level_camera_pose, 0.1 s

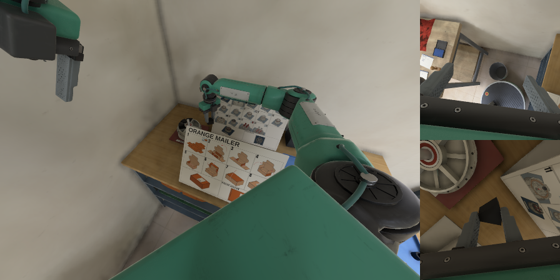R 0 531 624, 1 100 -1, 79 0 61, 33. L -248 95 152, -56 80 -21, 25 40 88, 110. Base. Head -30 49. Camera 684, 0 75 66, 100 0 0
R500633406501600499579500561033 L438524288444580479525540588110 B500500500 E500500

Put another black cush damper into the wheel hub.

R486633414501600500573499569027 E501500
